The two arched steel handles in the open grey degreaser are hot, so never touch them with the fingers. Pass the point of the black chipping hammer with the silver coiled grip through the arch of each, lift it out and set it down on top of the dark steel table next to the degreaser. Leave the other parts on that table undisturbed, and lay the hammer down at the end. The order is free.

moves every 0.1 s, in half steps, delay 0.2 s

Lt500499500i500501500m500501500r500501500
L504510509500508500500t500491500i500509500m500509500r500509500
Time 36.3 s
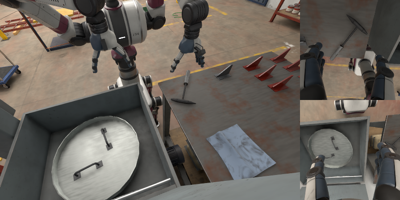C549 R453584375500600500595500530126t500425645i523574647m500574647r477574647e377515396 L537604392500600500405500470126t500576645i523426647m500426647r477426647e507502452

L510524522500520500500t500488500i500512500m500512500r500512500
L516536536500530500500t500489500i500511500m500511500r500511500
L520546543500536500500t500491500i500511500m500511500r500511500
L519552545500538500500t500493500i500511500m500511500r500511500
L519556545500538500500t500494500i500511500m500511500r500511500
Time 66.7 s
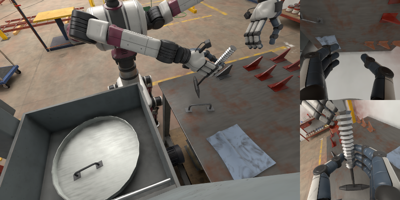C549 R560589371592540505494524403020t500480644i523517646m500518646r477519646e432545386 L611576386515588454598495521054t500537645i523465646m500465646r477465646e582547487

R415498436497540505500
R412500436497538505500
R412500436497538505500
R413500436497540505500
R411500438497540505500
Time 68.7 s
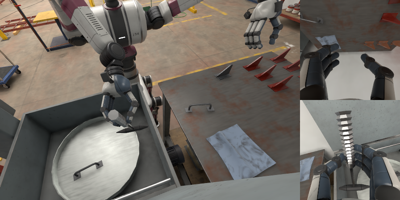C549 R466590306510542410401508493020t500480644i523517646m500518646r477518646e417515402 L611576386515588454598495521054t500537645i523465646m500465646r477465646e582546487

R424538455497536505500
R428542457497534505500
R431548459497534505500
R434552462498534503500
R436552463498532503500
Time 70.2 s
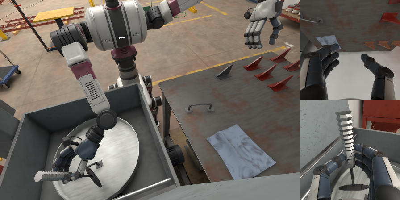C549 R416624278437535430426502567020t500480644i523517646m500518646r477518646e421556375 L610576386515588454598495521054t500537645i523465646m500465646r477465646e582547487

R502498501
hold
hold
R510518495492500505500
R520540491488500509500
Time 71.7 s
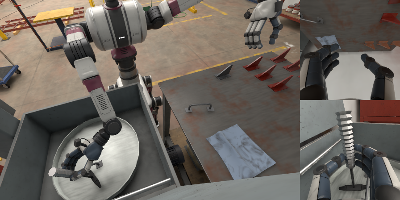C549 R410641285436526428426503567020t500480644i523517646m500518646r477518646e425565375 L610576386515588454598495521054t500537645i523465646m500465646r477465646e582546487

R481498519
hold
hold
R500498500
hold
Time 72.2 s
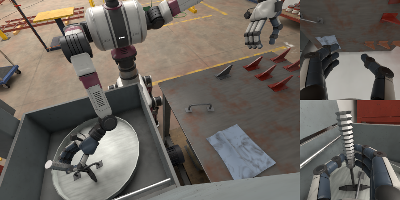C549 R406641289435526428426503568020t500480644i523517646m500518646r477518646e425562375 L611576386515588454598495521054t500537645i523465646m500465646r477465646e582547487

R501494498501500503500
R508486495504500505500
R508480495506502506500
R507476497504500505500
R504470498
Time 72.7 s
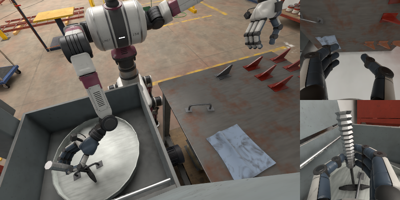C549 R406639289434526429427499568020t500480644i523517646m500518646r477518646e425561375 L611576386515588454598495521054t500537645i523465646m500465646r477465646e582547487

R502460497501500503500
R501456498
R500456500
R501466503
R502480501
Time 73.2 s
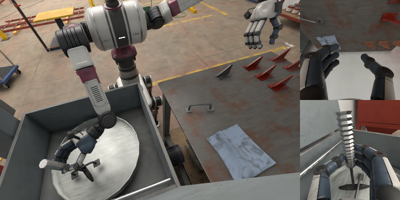C549 R407630288433525430427497568020t500480644i523517646m500518646r477518646e424557376 L611576386515588454598495521054t500537645i523465646m500465646r477465646e582547487

hold
R500498500
hold
hold
hold
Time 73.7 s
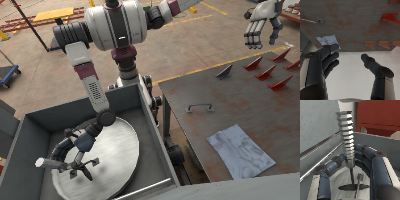C549 R407627288433525430427497568020t500480644i523517646m500518646r477518646e424553377 L611576386515588454598495521054t500537645i523465646m500465646r477465646e582547487

R519482514500492500500
R540462527500482500500e521446534
R558444543500472500500e512426541
R567438551500468500500e497420543
R572434552500466500500e490420546
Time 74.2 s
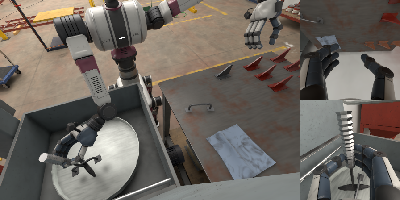C549 R414621293442525422419497559020t500480644i523517646m500518646r477518646e426544383 L611576386515588454598495521054t500537645i523465646m500465646r477465646e582547487

R572436552501466498500e476424542
R574432551500466500500e474426545
R573430553498466499500
R574434555498464499500
R575434554500464500500
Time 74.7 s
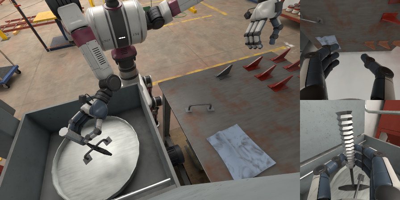C549 R434604306470524408405498531020t500480644i523517646m500518646r477518646e422524395 L610576386515588454598495521054t500537645i523465646m500465646r477465646e582546487

R573436553500464500500e467448545
R575438554500464500500e453458530
R576444556500464500500
R580452557500462500500
R581460560500460500500
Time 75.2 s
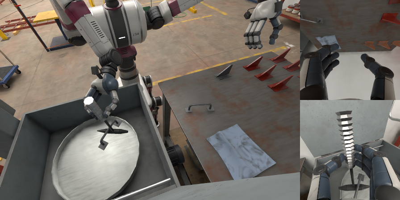C549 R452590319498524403400498502020t500480644i523517646m500518646r477518646e416513405 L610576386515588454598495521054t500537645i523465646m500465646r477465646e582547487

R581468560498460499500
R579476559501460498500e464494494
R582484558500460500500e453508466
R580492557500460500500e458516457
R579496559501462498500
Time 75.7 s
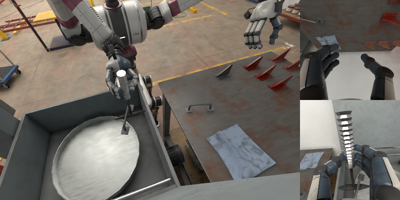C549 R476581337535524409407498464020t500480644i523517646m500518646r477518646e407508408 L611576386515588454598495521054t500537645i523465646m500465646r477465646e582547487

R579496559501460498500
R581498560500460500500
R579500559500460500500
R579502559500460500500
R579500559499460497500
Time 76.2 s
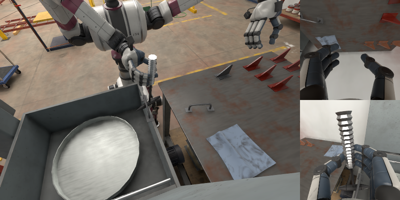C549 R496582351561524425423498437020t500480644i523517646m500518646r477518646e405510404 L611576386515588454598495521054t500537645i523465646m500465646r477465646e582547487

R578500560501460498500
R576500559500460500500
R576498559500460500500
R579498559501460498500e519534469
R579500559501460498500
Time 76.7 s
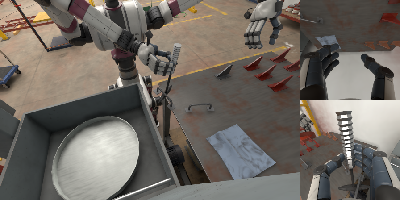C549 R519583369585524454453498412020t500480644i523517646m500518646r477518646e408517396 L611576386515588454598495521054t500537645i523465646m500465646r477465646e582547487

R576504559500460500500
R575508558500462500500
R571518553501464498500
R564528549499466497500
R551542539499472497500
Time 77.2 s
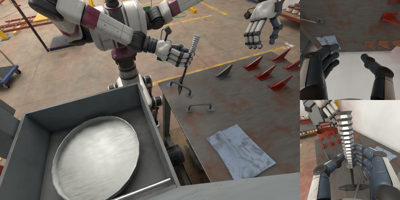C549 R539585386596524486486499401020t500480644i523517646m500518646r477518646e416530387 L611576386515588454598495521054t500537645i523465646m500465646r477465646e582547487

R540552530501478498500
R530554521501486498500
R519550512501490498500
R510540504
R502532497502498501500
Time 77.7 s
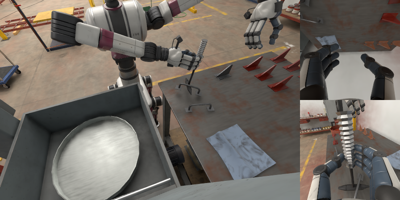C549 R549599394597523504504499400020t500480644i523517646m500518646r477518646e423550378 L611576386515588454598495521054t500537645i523465646m500465646r477465646e582547487

R499526497502500501500
R499524497
R499514497
hold
hold
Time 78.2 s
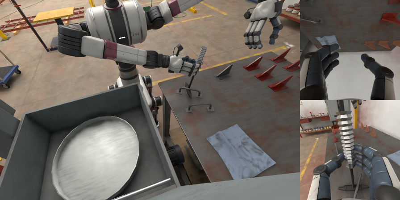C549 R550606394597524505505500400020t500480644i523517646m500518646r477518646e424557376 L611576386515588454598495521054t500537645i523465646m500465646r477465646e582547487

hold
hold
Re492522490
Re484544481
Re482552479
Re483548482
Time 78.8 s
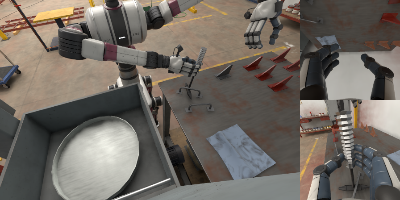C549 R550606394597524504505500400020t500480644i523517646m500518646r477518646e423558375 L611576386515588454598495521054t500537645i523465646m500465646r477465646e582547487

Re488550485
Re489552488
Re489552491
Re491552492
Re492556495
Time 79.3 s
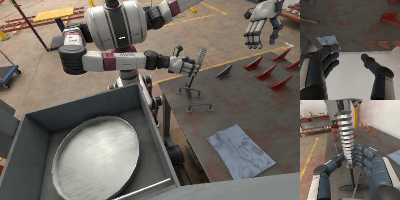C549 R550606393597524504504500400020t500480644i523517646m500518646r477518646e418574370 L611576386515588454598495521054t500537645i523465646m500465646r477465646e582546487

Re492560497
Re493562500
R499498502e495568504
R506496506508500503500e506534506
R516492512517500506500e518492504
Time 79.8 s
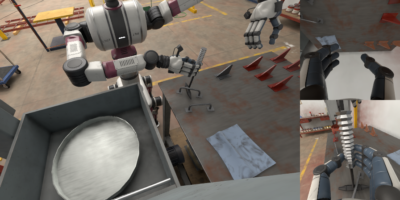C549 R550606394597524504505500400020t500480644i523517646m500518646r477518646e417586370 L611576386515588454598495521054t500537645i523465646m500465646r477465646e582547487

R521486523521500508500e527466505
R521486527522500509500
R517484534521500511500
R514480542519498512500
R514458535513498510500
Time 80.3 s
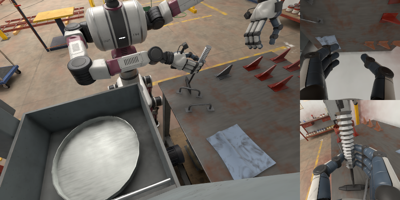C549 R554603399595530509504518402020t500480644i523517646m500518646r477518646e423584372 L611576386515588454598495521054t500537645i523465646m500465646r477465646e582547487

R515432521505498510500
R507428504503506514500
R497442493502518515500
R486470482502528515500
R478492475503534514500
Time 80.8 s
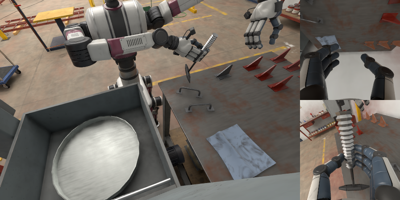C549 R557591404592539509499525403020t500480644i523517646m500518646r477518646e427566375 L611576386515588454598495521054t500537645i523465646m500465646r477465646e582547487

R476504471504536512500
R473506471504536512500
R470508472503536514500
R469508474503536514500e506484509
R469508474503538514500
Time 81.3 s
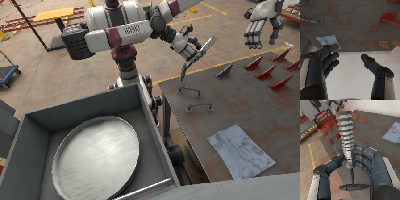C549 R550590396584551481464526411020t500480644i523517646m500518646r477518646e427558377 L611576386515588454598495521054t500537645i523465646m500465646r477465646e582547487

R466510474504538512500
R464510475503538514500
R462508474503536514500
R464508475503536514500
R463508477503538514500
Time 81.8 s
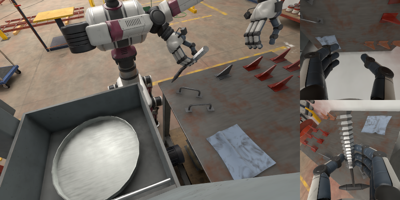C549 R541593388567561457433523429020t500480644i523517646m500518646r477518646e430553380 L611576386515588454598495521054t500537645i523465646m500465646r477465646e582547487

R461508476503538514500
R458508476503538514500
R457508478506536513500
R458508481506536513500
R458512481505536515500
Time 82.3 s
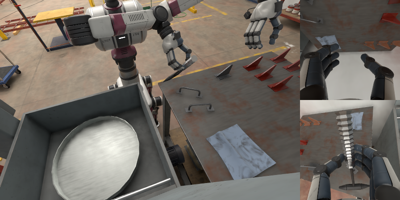C549 R530596382542569441412516456020t500480644i523517646m500518646r477519646e433549384 L611576386515588454598495521054t500537645i523465646m500465646r477465646e582547487

R458518481506536513500
R465536485513528513500
R476558490520518510500e504538486
R489572495523508505500
R496574500524502503500
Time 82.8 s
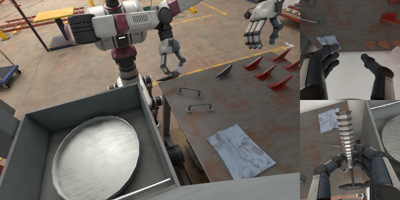C549 R520602378519577439402508481020t500480644i523517646m500518646r477519646e435550385 L611576386515588454598495521054t500537645i523465646m500465646r477465646e582547487

R498570503524500503500
R498568503523498500500
R500564496527498502500
R505558484533496504500
R507552478537496504500
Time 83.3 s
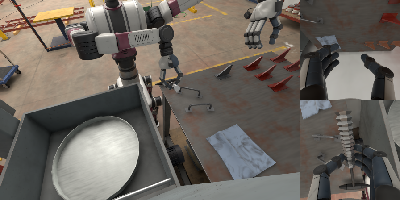C549 R519622378516588456402510484020t500480644i523517646m500518646r477519646e434563380 L611576386515588454598495521054t500537645i523465646m500465646r477465646e582547487

R508550476539496505500
R507550481536496506500
R508550484535496505500
R506544487530498505500
R504536490526498504500
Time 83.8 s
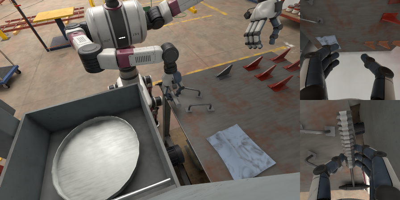C549 R521638373511599491402509484020t500480644i523517646m500518646r477519646e435579378 L611576386515588454598495521054t500537645i523465646m500465646r477465646e582547487

R505528496521498504500
R504526498520498503500
R503518499513500501500
R498506499504500500500
hold
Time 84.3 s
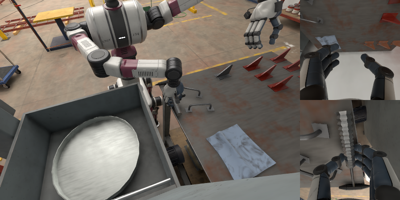C549 R522647372508599510402509484020t500480644i523517646m500518646r477519646e439585381 L611576386515588454598495521054t500537645i523465646m500465646r477465646e582547487

R500498500
hold
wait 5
R499500502t500513496i500493498m500492498r500492498
Rt500503499i500498499m500498499r500498499
Rt500499500i500501500m500501500r500501500
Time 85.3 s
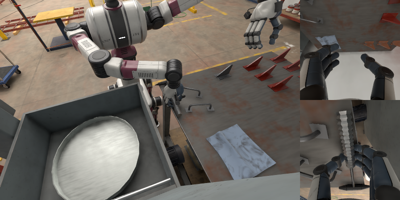C549 R522647372508599510402509484020t500480644i523517646m500518646r477519646e440586382 L611576386515588454598495521054t500537645i523465646m500465646r477465646e582547487

Rt500498500i500503500m500503500r500503500
Rt500498499i500504500m500504500r500504500
R498500499t500496499i500508500m500506500r500506500
Rt500486499i500515500m500513500r500512500
Rt500487500i500515500r500511500
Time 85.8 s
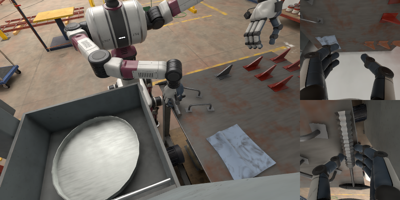C549 R522647372508599510402509484026t500476645i523519646m500521646r477521646e440586382 L611576386515588454598495521054t500537645i523465646m500465646r477465646e582547487

Rt500492500
Ri500504500
Ri500500501
Rt500499501
hold
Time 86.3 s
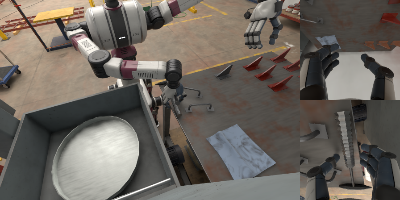C549 R522647372508599510402509484051t500465644i523535647m500533646r477533646e439586382 L611576386515588454598495521054t500537645i523465646m500465646r477465646e582547487

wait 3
R500492500
R499472502499500497500
R496450502497500493500
R487436506494500491500
R477430514493500489500
R462426523491500485500
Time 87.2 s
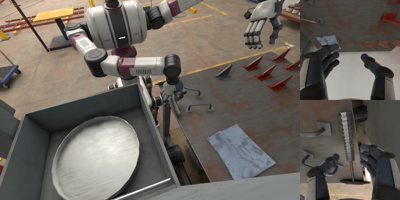C549 R521638372512599508402513484052t500464645i523534647m500533646r477534646e435581378 L611576386515588454598495521054t500537645i523465646m500465646r477465646e582547487

R449424529490500482500e415470459
R441422534491500480500
R441426534491500480500
R448432531492500483500
R454440528492500486500
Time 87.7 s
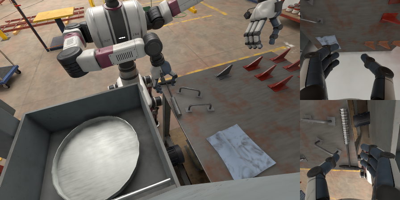C549 R510620379526596499405526483052t500464645i523534647m500533646r477534646e418574370 L611576386515588454598495521054t500537645i523465646m500465646r477465646e582547487

R463452522495500490500
R474468515497498493500
R489484507
R497494501500500500500
hold
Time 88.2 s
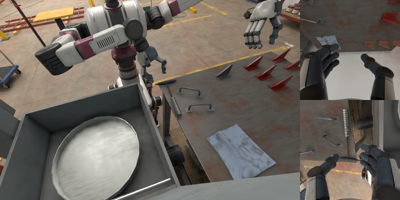C549 R500607385537593493408535480052t500464645i523534647m500533646r477534646e404567367 L610576386515588454598495521054t500537645i523465646m500465646r477465646e582547487

hold
hold
hold
hold
hold
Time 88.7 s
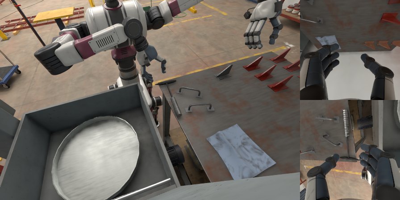C549 R500607384537593493408535481052t500464645i523534647m500533646r477534646e403567367 L611576386515588454598495521054t500537645i523465646m500465646r477465646e582547487

hold
hold
hold
hold
hold
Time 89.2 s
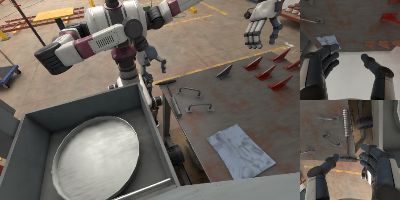C549 R500607384536593493408535481052t500464645i523534647m500533646r477534646e403567367 L611576386515588454598495521054t500537645i523465646m500465646r477465646e582547487

done
